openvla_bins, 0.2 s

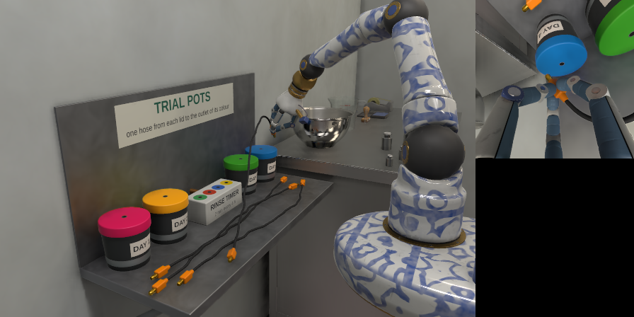R 126 -103 1355, -39 69 61, -92 -35 -18, 6, tips 0 -6 142, 13 4 145, -12 4 145. Base. Camera 484, -2 -96 -29

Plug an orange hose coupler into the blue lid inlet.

114 131 136 108 144 158 0 128 128 128 128 128 128 128 128 127 128 128 128
